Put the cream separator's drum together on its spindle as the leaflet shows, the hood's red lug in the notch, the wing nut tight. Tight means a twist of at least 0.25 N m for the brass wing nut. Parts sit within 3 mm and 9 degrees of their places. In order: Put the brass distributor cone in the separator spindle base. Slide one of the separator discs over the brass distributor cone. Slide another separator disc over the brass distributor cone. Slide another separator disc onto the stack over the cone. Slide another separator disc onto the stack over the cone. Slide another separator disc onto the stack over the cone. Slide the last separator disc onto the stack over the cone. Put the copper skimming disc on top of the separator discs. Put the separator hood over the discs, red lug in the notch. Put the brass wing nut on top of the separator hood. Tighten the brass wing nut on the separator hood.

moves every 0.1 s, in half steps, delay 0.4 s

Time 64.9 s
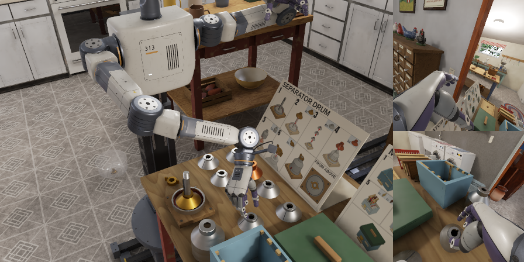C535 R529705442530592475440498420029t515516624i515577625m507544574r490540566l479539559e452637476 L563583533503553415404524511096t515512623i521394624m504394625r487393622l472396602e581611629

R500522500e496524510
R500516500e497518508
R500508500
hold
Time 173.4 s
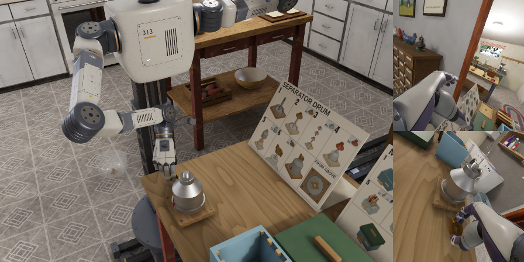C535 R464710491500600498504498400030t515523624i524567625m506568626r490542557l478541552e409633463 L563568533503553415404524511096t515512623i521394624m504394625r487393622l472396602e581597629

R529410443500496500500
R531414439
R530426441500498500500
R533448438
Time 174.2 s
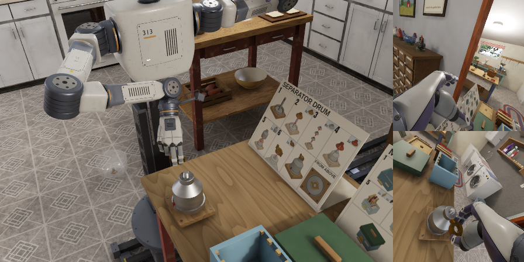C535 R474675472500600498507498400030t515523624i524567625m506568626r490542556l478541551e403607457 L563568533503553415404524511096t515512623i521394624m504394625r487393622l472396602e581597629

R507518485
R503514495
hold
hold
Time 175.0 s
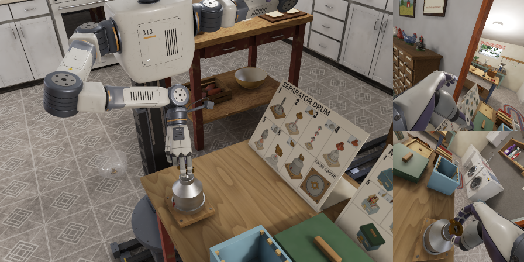C535 R480677461500600498508498400030t515523624i524567625m506568626r490542556l478541551e404605457 L563568533503553415404524511096t515512623i521394624m504394625r487393622l472396602e581597629

R500508500
R500508500
R500508500
R500508500
R500508500
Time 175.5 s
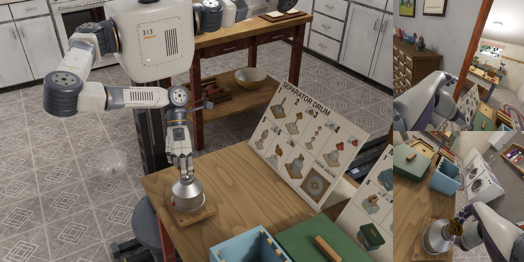C535 R480677461499600497512498401030t516523624i524567625m506568626r490542556l478541551e404605457 L563568533503553415404524511096t515512623i521394624m504394625r487393622l472396602e581597629

R500508500
R500506500500502500500
R500504500500516500500
R500502500500530500500
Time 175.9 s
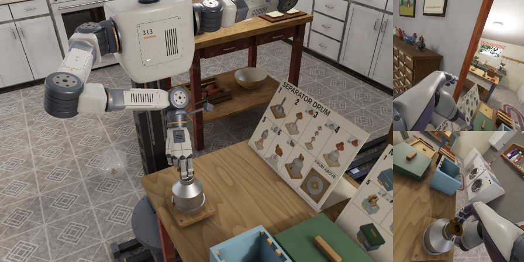C535 R480679461499600497512498401030t516523624i524567625m506568626r490542556l478541551e404606457 L563568533503553415404524511096t515512623i521394624m504394625r487393622l472396602e581597629

R500502500500540500500
R500502500500542500500
R498502499502542501500
R498502499502540501500e537504505
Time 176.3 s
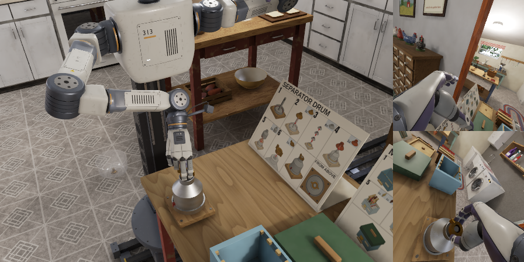C535 R480680461499600497511498401030t516523624i524567625m506568626r490542556l478541551e405607457 L563568533503553415404524511096t515512623i521394624m504394625r487393622l472396602e581597629

R500502500500540500500e543482504
R500502500499538502500t500511498i499495499m500494498e541470502
R500502500500526500500t500504499i500498499m500498499
Rt500499500i500501500m500501500
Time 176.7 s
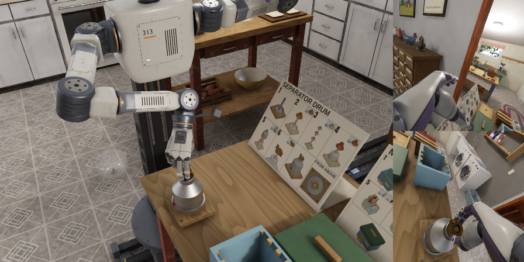C535 R480680461498600498480498402030t515523624i524567625m506568626r490542556l478541551e411611458 L563568533503553415404524511096t515512623i521394624m504394625r487393622l472396602e581597629

Rt501497500i500503500m500503500
Rt501495500i500505500m500505500
Rt501487500i500515500m500514500r500499502l500499502
R500500500t500491500i500512500m500511500r500498506l501498505
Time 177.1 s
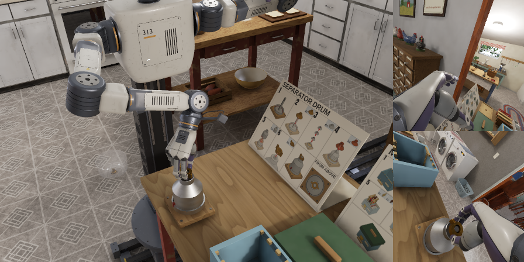C535 R480680460498600499458498409030t515523624i524567625m506568626r490542556l478541551e418607459 L563568533503553415404524511096t515512623i521394624m504394625r487393622l472396602e581597629

Rt500495500r500500505l500499504
Ri500501500r500500503
Rr500500502l500500502
Rm500499500r500500502
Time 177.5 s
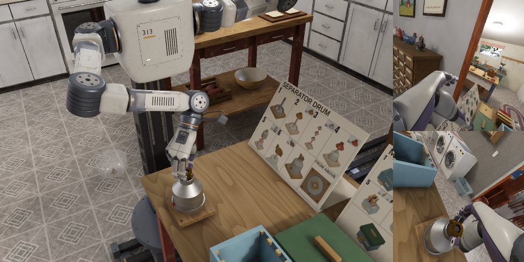C535 R480681461498600499456498410039t515519624i524572625m506573626r490542556l478541551e418607459 L563568533503553415404524511096t515512623i521394624m504394625r487393622l472396602e580597629

Rr500500502
Rr500500502l501500502
hold
Rr500500502
Rr500499501l500499501
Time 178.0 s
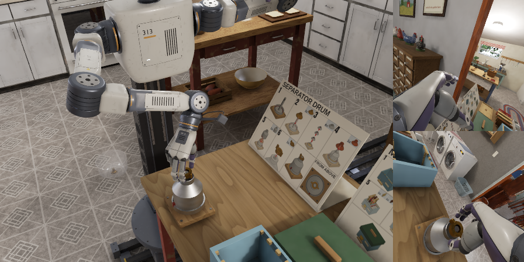C535 R480681461498600499456498410056t515511624i524582625m506582626r490541563l478540557e418607459 L563568533503553415404524511096t515512623i521394624m504394625r487393622l472396602e580597629

R502496494
R504488479499502497500r500499501
R508486465499504497500
R510492459499506497500
R504500460500508500500t500501500
R491502459500508500500
R476500463500508500500
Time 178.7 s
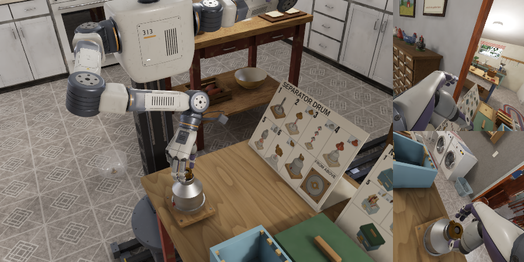C535 R480680459498600499456498410056t515511624i524582625m506582626r490540566l478539559e418607459 L563568533503553415404524511096t515512623i521394624m504394625r487393622l472396602e580597629

R462500474498508499500
R455500488498508499500t499503500
R452502505500506500500t497504500
R456502521502506501500t495504500
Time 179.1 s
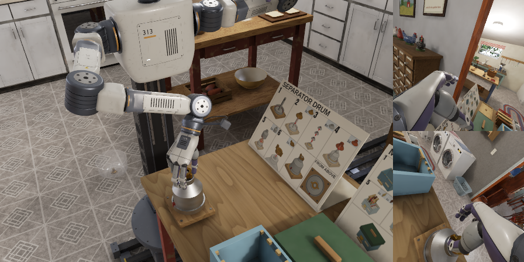C535 R481679451499600499451499413056t516511624i524582625m506582626r490540566l478539559e417606458 L563568533503553415404524511096t515512623i521394624m504394625r487393622l472396602e580597629

R466502535501506503500e487492499
R482502543499508502500t495501500e506480499
R500500548500506500500t495499500e528474501
R515500543500506500500e540476504
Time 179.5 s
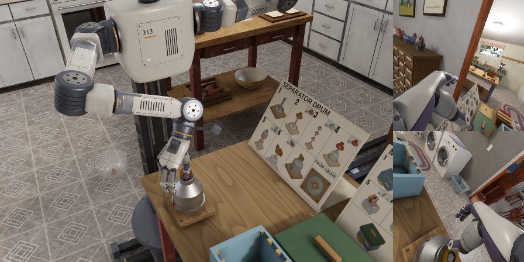C535 R475679447500600498447499415056t519511625i524582625m506582626r490540566l478539559e410605457 L563568533503553415404524511096t515512623i521394624m504394625r487393622l472396602e580597629

R530500535500506500500t497496499e549482505
R539500520500508500500t499495499e551494506
R544500505502508501500t500494500e550502508
R541502488502508501500t502494500
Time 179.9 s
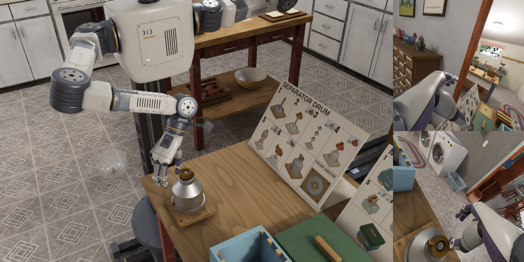C535 R469679455499600498442498418051t515516625i524582625m506582626r490540566l478539559e410602457 L563568532503553415404524511096t515512623i521394624m504394625r487393622l472396602e581597629

R533502474500508500500t503496501
R519500462498508499500t505497500
R505500456500508500500
R489500458500508500500t506501500
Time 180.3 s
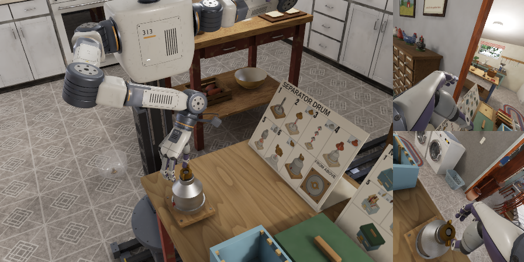C535 R475679460499600499438498421053t511513624i524582625m506582626r490540566l478539559e419600459 L563568533503553415404524511096t515512623i521394624m504394625r487393622l472396602e581597629

R473500464500508500500t505503501
R461500475498508499500t504505501
R453500492500508500500t503507501
R454502509500506500500t500508500
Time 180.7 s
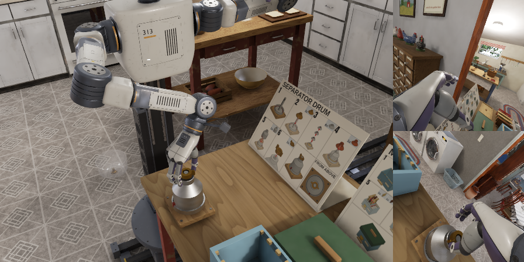C535 R480679455499600499435498424059t512508624i524582625m506582626r490540566l478539559e423601459 L563568533503553415404524511096t515512623i521394624m504394625r487393622l472396602e580597629

R458502525500506500500t497507500
R472502537500506500500t495505500e487496499
R485500545500508500500t494503500e506484502
R503500547502508501500t494501499e528484504
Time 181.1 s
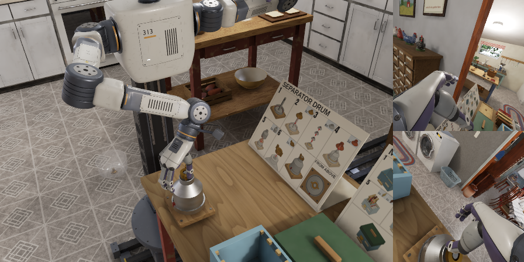C535 R474679448499600499430499429059t520508625i524582625m506582626r490540566l478539559e416600458 L563568533503553415404524511096t515512623i521394624m504394625r487393622l472396602e580597629

R520500543502506501500t494498499
R533502530500506500500t495496499e545498507
R540502519500506500500t497493500e555490511
R542500501500508500500t499492500e552488512
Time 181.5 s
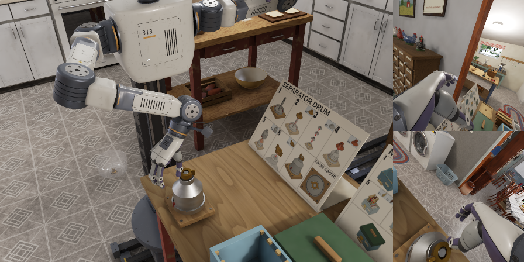C535 R467679454499600499426499432050t519517625i524582625m506582626r490540566l478539559e413599458 L563568532503553415404524511096t515512623i521394624m504394625r487393622l472396602e581597629

R541500484500508500500t501493501e543494511
R531500470500508500500t502494501
R518500461500506500500t504496501
R499500457500508500500t505498500
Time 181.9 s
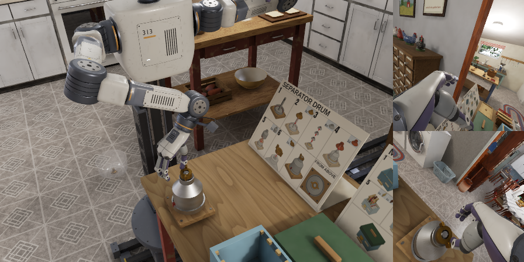C535 R471680461499600499424499436049t512518624i524582625m506582626r490540566l478539559e421597459 L563568533503553415404524511096t515512623i521394624m504394625r487393622l472396602e581597629

R484502459500508500500t506500500
R469502466500508500500t506502500
R459500479500508500500t505505500
R456500495500508500500t503506500
